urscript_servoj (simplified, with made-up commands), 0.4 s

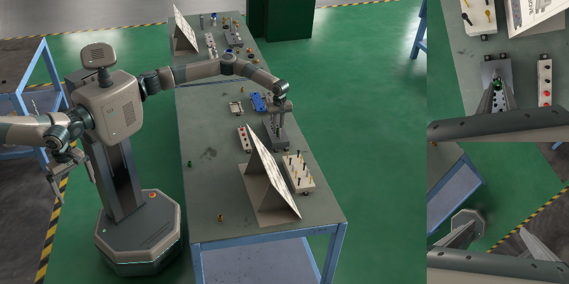R joints -7 120 23 118 -57 87 -144, 423 -428 310, 0 0 -100, 0 -100 0, 128. L joints 99 63 -105 68 -84 84 -34, 634 617 85, 1 0 -100, -62 -79 0, 23. Torso joints 683. Base. Camera 1548 -792 1360, -55 55 -63, 73 68 -5
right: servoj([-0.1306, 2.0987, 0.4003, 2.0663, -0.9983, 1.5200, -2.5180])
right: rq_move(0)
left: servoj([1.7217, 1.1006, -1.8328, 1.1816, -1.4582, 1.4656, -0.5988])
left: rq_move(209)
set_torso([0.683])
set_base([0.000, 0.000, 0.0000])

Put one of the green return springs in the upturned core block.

right: servoj([-0.1298, 2.0974, 0.3995, 2.0675, -0.9991, 1.5200, -2.5176])
left: servoj([1.7200, 1.0819, -1.8293, 1.1693, -1.4566, 1.4669, -0.5921])
left: rq_move(255)
